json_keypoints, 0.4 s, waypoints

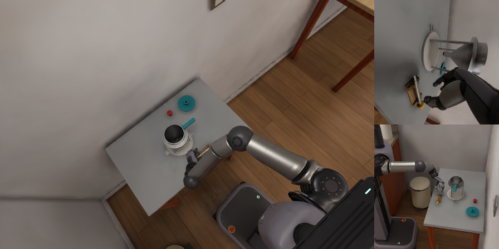R 480 -20 64, -9 -66 -74, 99 -14 0, 17, tips 13 18 105, 13 59 106, 6 37 62, -9 34 55. Base. Camera 282 100 1113, 31 -17 -93, -72 -69 -11
{"arm": {"points": [491.7, 59.8, 153.1, 462.0, -17.3, 64.1, 498.6, -22.4, 64.0], "thumb": [13.1, 18.3, 104.8], "index": [13.0, 58.9, 105.7], "middle": [5.7, 36.7, 61.9], "ring": [-8.6, 33.8, 55.1]}, "base": [0.0, 0.0, 0.000]}

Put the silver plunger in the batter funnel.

{"arm": {"points": [490.1, 46.9, 110.4, 463.3, -30.3, 21.2, 494.4, -34.9, 21.4], "thumb": [13.1, 21.7, 104.9], "index": [13.0, 56.5, 105.7], "middle": [5.7, 36.7, 62.0], "ring": [-8.6, 33.8, 56.1]}, "base": [0.1, 0.0, 0.000]}
